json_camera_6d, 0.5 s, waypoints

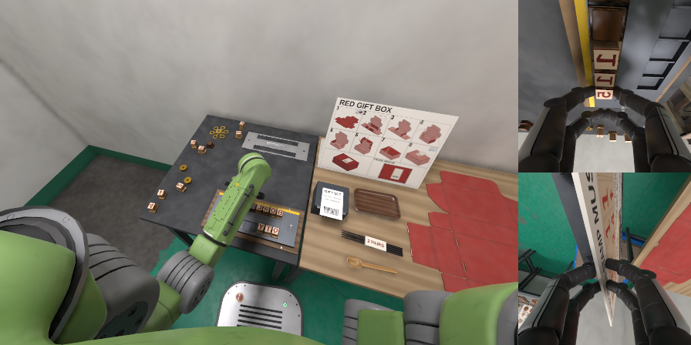R 657 418 223, 34 65 67, 0 -72 70, 0, tips 18 -7 146, 18 7 146, -18 7 146, -18 -6 146. L -112 100 747, -39 43 81, -27 79 -55, 18, tips 18 16 147, 18 -18 147, -18 -6 143, -18 6 143. Base. Head 8 55. Camera 1541, 0 -57 -82
{"right": {"position": [0.657, 0.418, 0.223], "rotation": [-0.939, 0.237, 0.249, 0.003, -0.718, 0.696], "gripper": 0.000, "thumb": [0.018, -0.007, 0.146], "index": [0.018, 0.007, 0.146], "middle": [-0.018, 0.007, 0.146], "ring": [-0.018, -0.006, 0.146]}, "left": {"position": [-0.112, 0.100, 0.747], "rotation": [0.880, 0.431, 0.200, -0.266, 0.795, -0.546], "gripper": 0.018, "thumb": [0.018, 0.016, 0.147], "index": [0.018, -0.018, 0.147], "middle": [-0.018, -0.006, 0.143], "ring": [-0.018, 0.006, 0.143]}, "base": [0.000, 0.000, 0.000], "head": [0.140, 0.959]}

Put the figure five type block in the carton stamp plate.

{"right": {"position": [0.657, 0.417, 0.222], "rotation": [-0.938, 0.250, 0.241, -0.009, -0.711, 0.703], "gripper": 0.001, "thumb": [0.018, 0.018, 0.130], "index": [0.018, -0.028, 0.122], "middle": [-0.017, -0.027, 0.124], "ring": [-0.017, 0.031, 0.118]}, "left": {"position": [-0.112, 0.100, 0.748], "rotation": [0.880, 0.431, 0.200, -0.266, 0.795, -0.545], "gripper": 0.023, "thumb": [0.018, 0.019, 0.147], "index": [0.018, -0.021, 0.147], "middle": [-0.018, -0.008, 0.143], "ring": [-0.018, 0.009, 0.143]}, "base": [0.000, 0.000, 0.000], "head": [0.140, 0.956]}
